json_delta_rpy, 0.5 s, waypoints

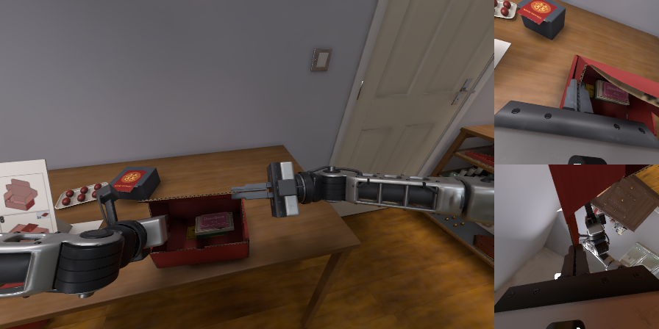R 407 -71 227, 12 99 1, -72 10 -68, 2. L 459 121 128, 77 -9 -63, -6 -100 6, 2. Base. Head -14 34. Camera 125 -22 493, 80 -20 -56, -25 -97 0

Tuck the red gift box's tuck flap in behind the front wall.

{"right": {"position": {"x": 0.4, "y": 0.1, "z": 0.5}, "rotation": {"roll": 0.0, "pitch": -0.2, "yaw": -0.2}, "grip": 0.00}, "left": {"position": {"x": -4.4, "y": 0.6, "z": 2.2}, "grip": 0.15}, "base": {"forward": -0.1, "left": 0.0, "turn_left": 0.0}, "head": {"pan": 0.1, "tilt": 0.0}}
